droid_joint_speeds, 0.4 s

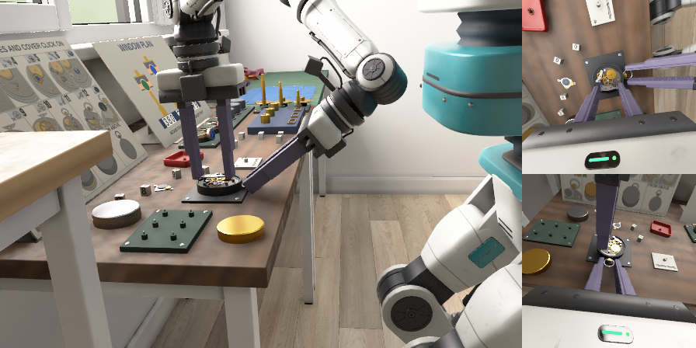R joints 91 -14 -123 106 -139 94 -44, 433 61 19, 79 -5 -62, -7 -100 0, 24. L joints 94 18 -104 81 -83 80 -38, 498 75 43, -4 1 -100, -99 15 4, 45. Torso joints 232. Base. Camera 337 804 272, 11 -95 -31, -99 -9 -6

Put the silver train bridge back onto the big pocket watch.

[0.00, 0.00, 0.00, 0.00, 0.00, 0.00, 0.00, 0.89, -0.04, 0.04, 0.00, 0.03, -0.02, -0.06, -0.01, 0.70, 0.000, 0.000, 0.000, 0.000]
